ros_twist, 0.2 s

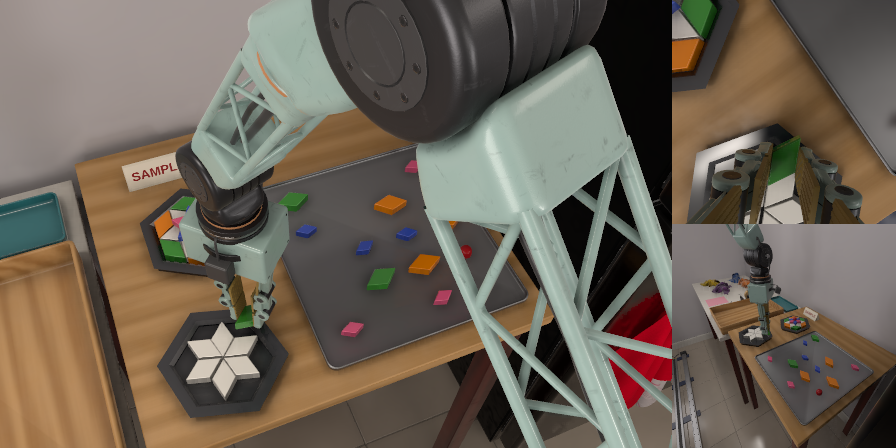R 712 209 76, -1 -2 -100, -69 -72 2, 26. Camera 184 319 1026, 53 -25 -81, -38 -92 4

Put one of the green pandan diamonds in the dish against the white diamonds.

twist: {linear: {x: 0.049, y: 0.184, z: -0.014}, angular: {x: 0.00, y: 0.01, z: -0.05}}
gripper: {position: 0.025}
